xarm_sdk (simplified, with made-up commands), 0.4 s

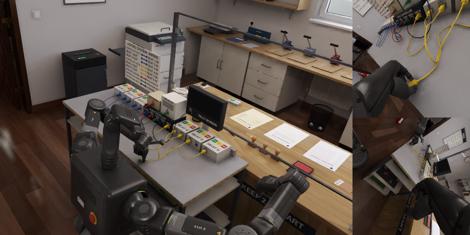R 506 -401 1073, 34 0 -94, 0 100 0, 20, tips 15 22 124, 15 72 125, 6 43 74, -10 40 66, -21 39 59. L 411 296 875, 0 -1 -100, -52 -86 1, 3, tips 15 -33 124, 16 -59 125, 6 -43 72, -10 -40 64, -21 -39 58. Base. Camera -443 -798 1941, 61 62 -49, 74 -66 9
right.set_servo_cartesian([505.9, -401.4, 1072.5, 179.9, 19.8, 179.8])
right.set_gripper_position(179)
right.move_thumb(15.4, 22.2, 124.3)
right.move_index(15.3, 71.7, 125.2)
right.move_middle(5.8, 43.2, 73.6)
right.move_ring(-10.3, 40.5, 65.8)
right.move_little(-21.3, 39.2, 59.3)
left.set_servo_cartesian([410.9, 296.1, 875.3, 179.7, -0.4, -31.2])
left.set_gripper_position(25)
left.move_thumb(15.1, -33.1, 124.0)
left.move_index(15.8, -58.6, 125.0)
left.move_middle(6.3, -43.4, 72.0)
left.move_ring(-9.5, -39.9, 64.1)
left.move_little(-20.9, -39.4, 57.9)
base.move(0.0, 0.0, 0.0)

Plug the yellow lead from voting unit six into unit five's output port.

right.set_servo_cartesian([505.7, -401.4, 1072.6, 180.0, 19.8, 179.9])
right.set_gripper_position(176)
right.move_thumb(15.3, 22.6, 123.8)
right.move_index(15.2, 71.5, 125.1)
right.move_middle(5.7, 43.3, 73.9)
right.move_ring(-10.4, 40.4, 65.9)
right.move_little(-21.6, 39.3, 58.7)
left.set_servo_cartesian([410.9, 296.0, 875.3, 179.7, -0.4, -31.2])
left.set_gripper_position(0)
left.move_thumb(17.0, -52.3, 117.2)
left.move_index(18.7, -41.0, 118.3)
left.move_middle(6.3, -43.5, 67.1)
left.move_ring(-9.5, -39.8, 59.5)
left.move_little(-20.7, -39.4, 55.1)
base.move(0.0, 0.1, 0.0)
